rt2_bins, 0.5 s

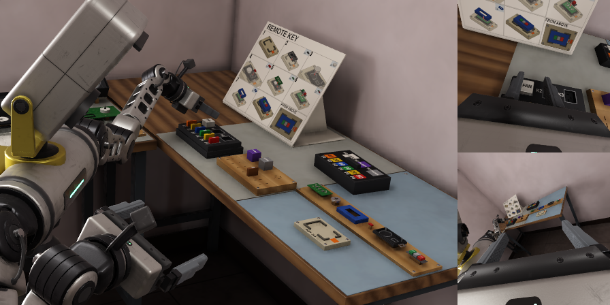R 327 -263 289, 38 91 -15, 83 -41 -37, 110. L 221 873 79, 67 50 -55, 60 -80 0, 40. Base. Camera 502 -1175 792, -10 92 -37, 99 13 7

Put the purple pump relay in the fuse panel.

0 128 128 128 128 128 128 0 169 68 135 128 128 128 163 128 128 128
